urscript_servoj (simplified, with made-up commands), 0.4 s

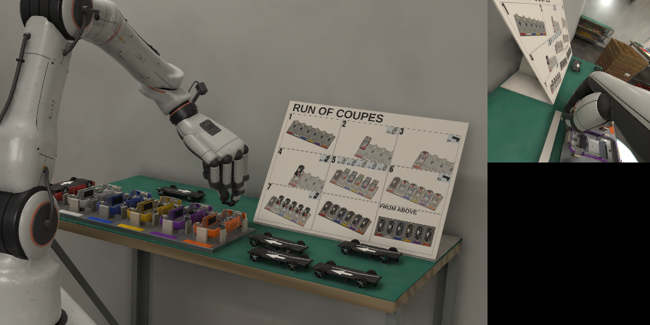R joints -38 14 104 -66 78 107, 594 220 60, 24 10 -96, 39 -92 0, 0, tips 21 53 176, 23 79 178, 9 62 94, -14 58 83, -30 58 76. Torso joints 346. Base. Camera -260 -1224 497, 51 83 -21, 86 -51 5
servoj([-0.6548, 0.2365, 1.8101, -1.1510, 1.3671, 1.8692])
rq_move(255)
set_thumb([0.021, 0.053, 0.176])
set_index([0.023, 0.079, 0.178])
set_middle([0.009, 0.062, 0.094])
set_ring([-0.014, 0.058, 0.083])
set_little([-0.030, 0.058, 0.076])
set_torso([0.346])
set_base([0.000, 0.000, 0.0000])

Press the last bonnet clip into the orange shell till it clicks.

servoj([-0.5968, 0.0534, 2.0222, -1.1538, 1.2989, 1.8910])
set_thumb([0.022, 0.063, 0.173])
set_index([0.024, 0.071, 0.175])
set_middle([0.009, 0.063, 0.090])
set_ring([-0.014, 0.060, 0.080])
set_little([-0.031, 0.059, 0.072])
set_base([0.000, 0.000, 0.0001])
